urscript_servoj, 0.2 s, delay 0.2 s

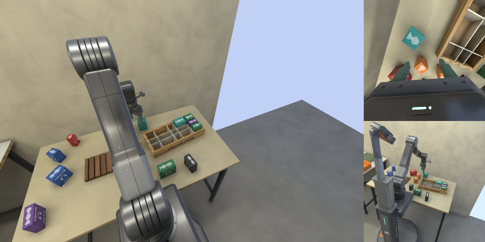R joints 0 50 76 0 54 58, 619 -70 142, 0 0 -100, -85 -53 1, 77. Torso joints 524. Base. Camera -94 -36 769, 64 -32 -70, -44 -90 0
servoj([0.0072, 0.8718, 1.3283, -0.0029, 0.9445, 1.0114])
rq_move(76)
set_torso([0.524])
set_base([0.000, 0.000, 0.0000])

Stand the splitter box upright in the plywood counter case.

servoj([-0.1751, 0.9183, 1.2330, 0.0029, 0.9908, 0.9872])
set_base([0.000, 0.000, 0.0001])
